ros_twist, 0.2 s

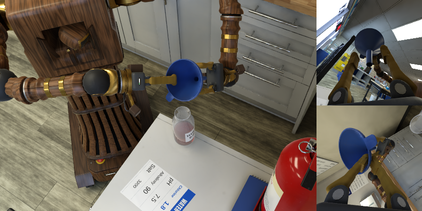R 461 291 340, -2 94 -33, -65 -26 -71, 2. L 453 378 303, 43 -56 71, -77 18 61, 57. Camera 1092 205 1187, -55 3 -83, 21 97 -10

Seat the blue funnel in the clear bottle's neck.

right_twist: {linear: {x: 0.001, y: 0.001, z: -0.006}, angular: {x: -0.06, y: -0.06, z: 0.01}}
right_gripper: {position: 0.000}
left_twist: {linear: {x: -0.068, y: 0.087, z: -0.104}, angular: {x: -0.01, y: -0.01, z: -0.01}}
left_gripper: {position: 0.063}
